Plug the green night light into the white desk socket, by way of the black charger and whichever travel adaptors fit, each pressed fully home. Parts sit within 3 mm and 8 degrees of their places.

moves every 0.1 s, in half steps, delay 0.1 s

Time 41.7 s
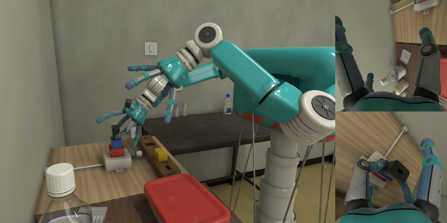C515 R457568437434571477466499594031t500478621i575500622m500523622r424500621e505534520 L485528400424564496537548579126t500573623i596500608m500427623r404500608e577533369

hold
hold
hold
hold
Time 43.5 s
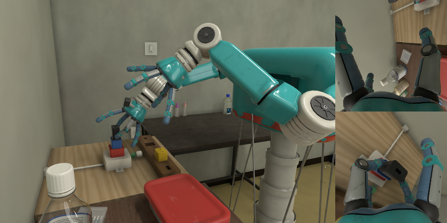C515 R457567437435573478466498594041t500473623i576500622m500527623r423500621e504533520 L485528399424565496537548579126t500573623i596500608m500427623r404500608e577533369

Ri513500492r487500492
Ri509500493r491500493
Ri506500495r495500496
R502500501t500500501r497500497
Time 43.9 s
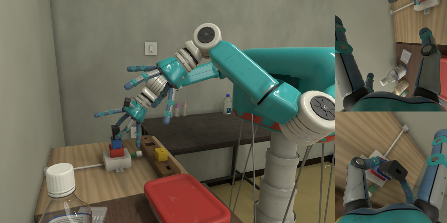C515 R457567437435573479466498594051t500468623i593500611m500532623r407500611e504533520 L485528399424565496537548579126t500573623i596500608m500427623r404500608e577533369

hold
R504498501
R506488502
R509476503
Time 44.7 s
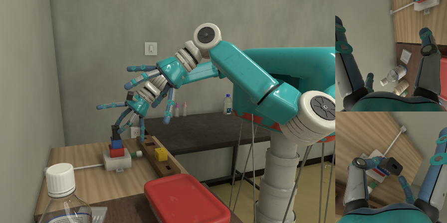C515 R460560438435573478466498594051t500468623i596500609m500532623r404500608e504530521 L485528399424565496537548579126t500573623i596500608m500427623r404500608e577533369

R511462506482526485500t500503499i501500500m500497499r499500500
R507466503472538479500t500509497i498500502m500487496r502500502
R506470502467546475500t500497502i501500499m500503502r499500499
R506474502467550473500t500497502m500504502
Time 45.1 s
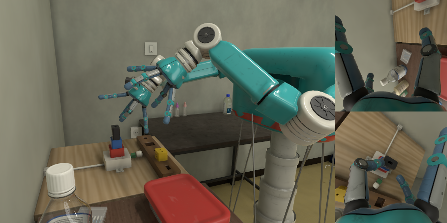C515 R462553439439577480485514598037t500474621i596500609m500525621r404500609e503529520 L485528399424565496537548579126t500573623i596500608m500427623r404500608e577533369

R506476502467552473500r499500499
R505478504469554474500e501492481
R507480505472554472500e501490485
R507482505473554475500e500486489
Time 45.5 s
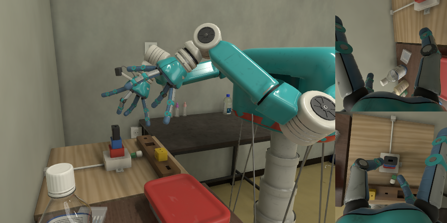C515 R463548440450585483533537587043t500472623i594500610m500528623r404500608e504528515 L485528399424565496537548579126t500573623i596500608m500427623r404500608e577533369

R506486507475554476500e498484495
R508488507477556476500e499490491
R508492507477556475500e499488497
R508496507479556475500e500492496
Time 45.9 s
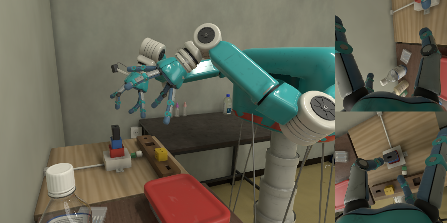C515 R464546441458589485567542562043t500472623i594500610m500528623r404500608e504526514 L485528399424565496537548579126t500573623i596500608m500427623r404500608e577533369

R507498509481558476500e500492496
R510504508483560477500e500492496
R509504510485560477500e498490499
R509508510487562478500e499492502
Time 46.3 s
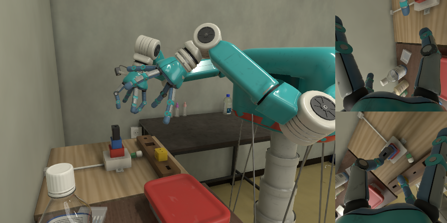C515 R466546442469594487592533521043t500472623i594500610m500528623r404500608e504523513 L485528399424565496537548579126t500573623i596500608m500427623r404500608e577533369

R507510509487562478500e497486503
R506512507489560479500e498490499
R506512507491560479500e498490499
R508512507492560480500e500496496
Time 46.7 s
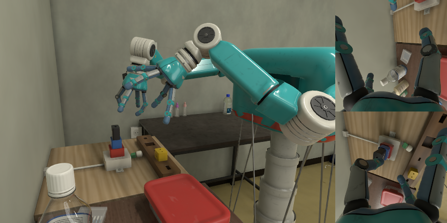C515 R468550444481598490594515469043t500472623i594500610m500528623r404500608e503521513 L485528399424565496537548579126t500573623i596500608m500427623r404500608e577533369

R505514508496562482500e501496496
R508516507497562480500e500496494
R506516507498564482500e500498494
R506518507500564483500e500494496
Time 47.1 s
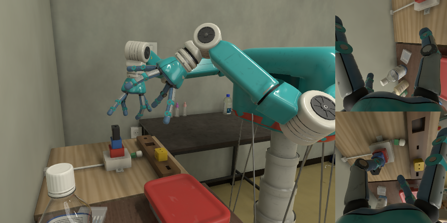C515 R469553446491599493575503434043t500472623i594500610m500528623r404500608e503520512 L485528399424565496537548579126t500573623i596500608m500427623r404500608e577533369

R506518507503564482500
R504516508503564482500
R506520507504562482500
R506526507506558485500
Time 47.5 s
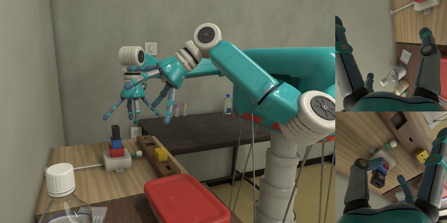C515 R470557447502600497535496407043t500472623i594500610m500528623r404500608e503520511 L485528399424565496537548579126t500573623i596500608m500427623r404500608e577533369

R507538509506546489500
R511556511505530493500
R513572511501514496500
R511576511
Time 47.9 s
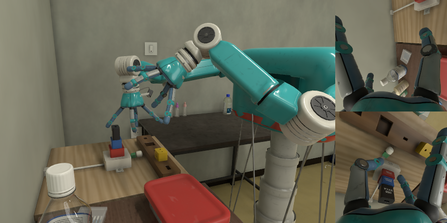C515 R472569449510599499500499400043t500472623i594500610m500528623r404500608e505528511 L485528399424565496537548579126t500573623i596500608m500427623r404500608e577533369

R509572510500500500500
R507562505
R504544501
R501526503
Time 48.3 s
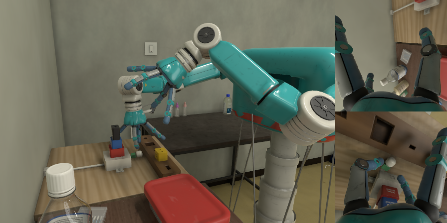C515 R474583450511599499500499400043t500472623i594500610m500528623r404500608e506533513 L485528399424565496537548579126t500573623i596500608m500427623r404500608e577533369

R501512503
hold
hold
hold
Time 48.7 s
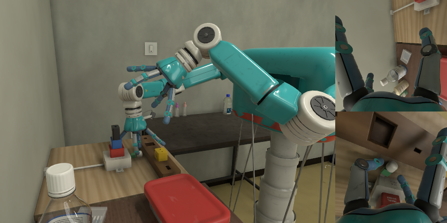C515 R473587451510599499500499400043t500472623i594500610m500528623r404500608e507535513 L485528399424565496537548579126t500573623i596500608m500427623r404500608e577533369

hold
R503500499501506498500t500504500m500496500
R503506499501510496500t500506498i501500499m500493498r501500501
R503512497501512496500t500503500i502500498m500498500r499500500
R503516499501510496500t500506498i501500499m500493498r501500501
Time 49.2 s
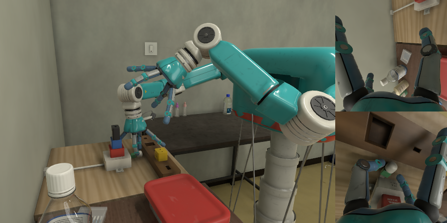C515 R474588450512599499495500400035t500476622i594500610m500524622r404500609e507536512 L485528399424565496537548579126t500573623i596500608m500427623r404500608e577533369

R502514501501506498500t500511496i499500501m500485494r505500504
R502510501t500498501i503500497m500501501r500500499
Ri503500497
R502500501t500492503m500510504r496500497
